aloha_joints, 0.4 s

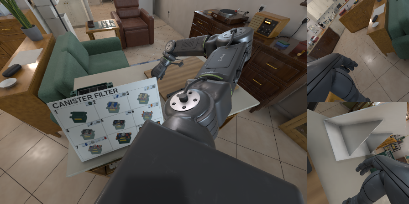R joints 63 106 -88 87 142 -67 -120, 303 -550 938, 20 -4 -98, 23 97 0, 65, tips 13 1 105, 20 78 106, 5 78 106, -9 34 55, -18 32 50. L joints -20 136 38 104 109 -59 44, 514 242 1244, 0 0 -100, -100 0 0, 81, tips 13 10 103, 18 -89 104, 3 -90 105, -11 -90 102, -24 -88 86. Torso joints 740. Base. Head -63 52. Camera 86 -69 1404, 28 -55 -78, -89 -45 0
[-0.340, 2.366, 0.656, 1.821, 1.898, -1.037, 0.764, 1.00, 0.013, 0.010, 0.103, 0.018, -0.089, 0.104, 0.003, -0.090, 0.105, -0.011, -0.090, 0.102, -0.024, -0.088, 0.086, 1.093, 1.857, -1.544, 1.511, 2.481, -1.176, -2.099, 0.80, 0.013, 0.001, 0.105, 0.020, 0.078, 0.106, 0.005, 0.078, 0.106, -0.009, 0.034, 0.055, -0.018, 0.032, 0.050, 0.740, 0.000, 0.000, 0.000, -1.101, 0.901]

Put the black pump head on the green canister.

[-0.339, 2.365, 0.656, 1.823, 1.898, -1.037, 0.765, 1.00, 0.013, 0.010, 0.103, 0.018, -0.089, 0.104, 0.003, -0.090, 0.105, -0.011, -0.090, 0.102, -0.024, -0.088, 0.086, 1.093, 1.857, -1.544, 1.512, 2.481, -1.176, -2.099, 0.81, 0.013, 0.001, 0.105, 0.020, 0.078, 0.106, 0.005, 0.078, 0.106, -0.009, 0.034, 0.055, -0.017, 0.032, 0.050, 0.740, 0.023, 0.019, -0.225, -1.099, 0.901]
